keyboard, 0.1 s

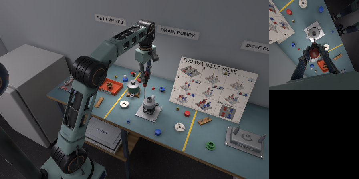R 46 618 775, 1 100 0, -69 1 -72, 31. Base. Camera 868, -1 68 74, 100 2 0

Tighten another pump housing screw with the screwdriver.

> w1 q12 x31
